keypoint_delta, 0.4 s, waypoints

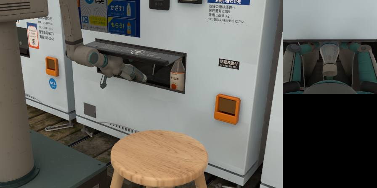R -66 444 1548, 55 41 73, -56 -46 69, 79, tips 0 -49 179, 41 26 179, -43 25 179. Camera 553, 0 35 94, 100 0 0

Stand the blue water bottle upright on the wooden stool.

R500500500492496508508511490t500508500i494495500m506497500
